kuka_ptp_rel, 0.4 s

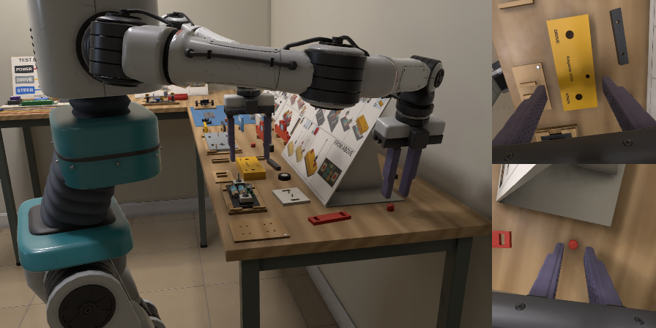R joints 81 39 -86 63 -86 79 125, 594 -265 51, 4 20 -98, 98 -22 0, 30. L joints 95 32 -105 105 -89 76 -34, 430 113 56, -1 -1 -100, 96 -28 0, 82. Torso joints 361. Base. Camera -82 -941 401, 41 86 -30, 90 -43 -2

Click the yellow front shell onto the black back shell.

R: PTP_REL {A1 -0.39, A2 -0.08, A3 -0.08, A4 -0.15, A5 -0.10, A6 -0.42, A7 -0.12}
L: PTP_REL {A1 -0.69, A2 1.86, A3 -0.95, A4 -2.16, A5 -0.39, A6 -0.99, A7 -3.93}
SET_torso({t1 4.2})
